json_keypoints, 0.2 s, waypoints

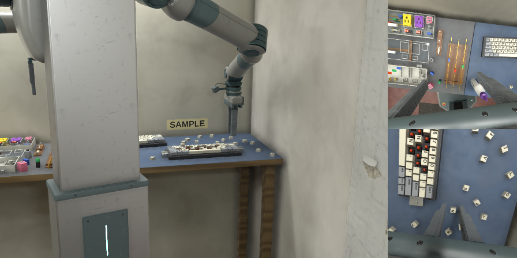R 410 -740 861, 0 1 -100, 96 -27 0, 33. L 568 -18 1073, 0 0 -100, 0 -100 0, 128. Base. Camera -1197 267 1334, 87 -44 -24, -45 -89 0
{"right": {"points": [410.0, -741.6, 980.7, 384.5, -733.2, 860.7, 435.5, -747.3, 860.6]}, "left": {"points": [568.6, -18.6, 1193.1, 568.5, -92.5, 1073.0, 568.3, 55.5, 1073.2]}, "base": [0.0, 0.0, 0.000]}

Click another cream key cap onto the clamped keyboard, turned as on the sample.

{"right": {"points": [409.7, -758.9, 944.5, 384.4, -752.4, 824.4, 435.5, -766.2, 824.6]}, "left": {"points": [568.5, -18.2, 1193.1, 568.5, -92.2, 1073.1, 568.3, 55.8, 1073.1]}, "base": [0.0, -0.5, 0.000]}
